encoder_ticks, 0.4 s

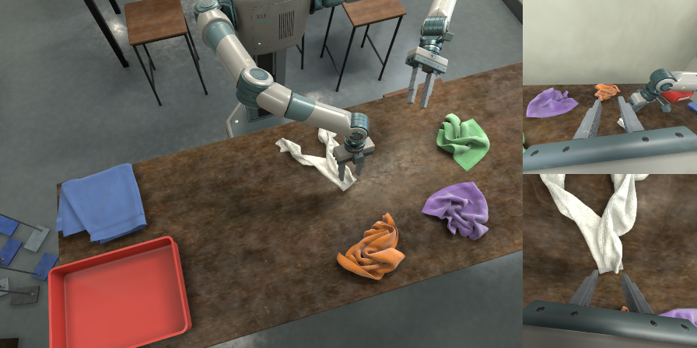R joints 102 -4 -112 62 -79 68 -117, 732 110 76, 21 3 -98, -3 100 3, 55. L joints 127 83 -120 125 -104 25 -132, 630 340 294, 80 -50 -34, -36 -85 40, 40. Torso joints 712. Base. Camera 1141 -300 1238, -40 7 -91, 27 96 -4
3206,1998,771,2752,1154,2827,716,55,3495,2992,680,3470,862,2328,543,40,712,0,0,2048

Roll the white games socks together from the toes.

3212,1985,771,2722,1192,2869,885,55,3495,2992,680,3471,862,2328,543,40,712,0,0,2048
